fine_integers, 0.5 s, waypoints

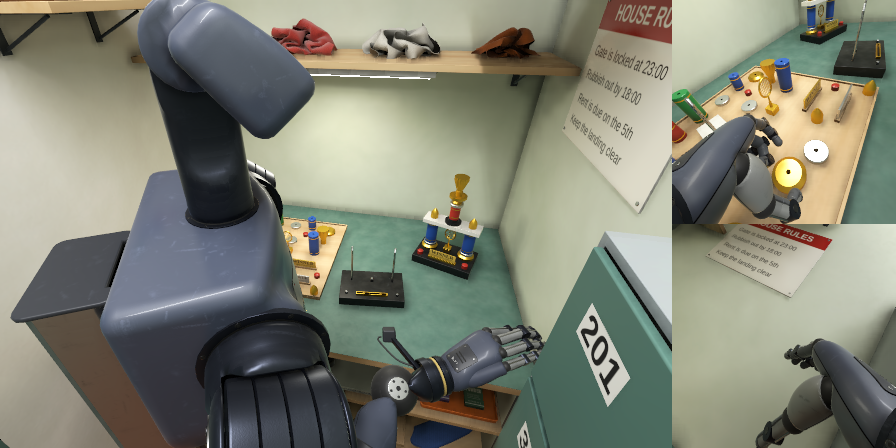R 469 -83 1070, 84 -2 -54, 54 -2 84, 96, tips 15 -12 123, 21 106 124, 4 106 125, -13 107 122, -28 104 102. L 44 614 856, 15 -41 -90, -94 -35 0, 41, tips 15 -8 117, 15 -85 118, 6 -43 74, -10 -40 66, -22 -39 60. Base. Camera 78 -361 1602, 24 80 -55, 96 -29 -1
46871,-8321,107040,16316,15859,8719,9600,1496,-1210,12304,2111,10571,12422,395,10637,12530,-1255,10674,12161,-2815,10440,10221,4377,61366,85624,23274,-16213,5343,4073,1483,-826,11679,1536,-8451,11750,636,-4346,7448,-993,-4022,6620,-2154,-3926,5989,0,0,0

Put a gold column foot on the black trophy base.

46867,-8358,107037,16316,15858,8723,9600,1492,-1200,12307,2113,10562,12425,393,10631,12533,-1256,10666,12164,-2815,10434,10224,4477,61864,81814,23306,-16184,5339,4066,1476,-820,11677,1538,-8468,11752,655,-4342,7493,-1001,-4081,6593,-2135,-3932,5990,1,1,-1
